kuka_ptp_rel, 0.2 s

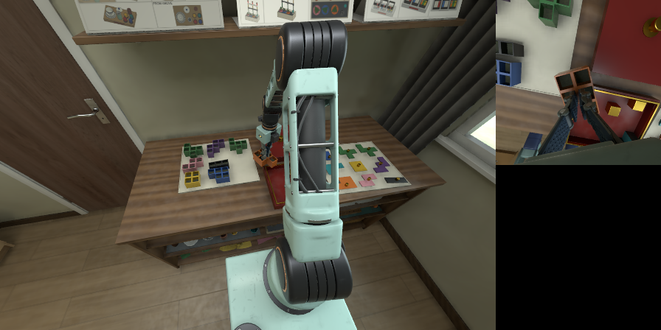R joints 5 38 -3 99 3 42 -38, 541 -68 128, 1 0 -100, 46 -89 0, 6. Torso joints 381. Base. Camera -4 121 733, 63 -12 -77, -18 -98 0

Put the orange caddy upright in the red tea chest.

PTP_REL {A1 4.63, A2 -1.16, A3 3.83, A4 2.08, A5 -3.84, A6 -0.97, A7 -15.07}
GRIP(0.0)
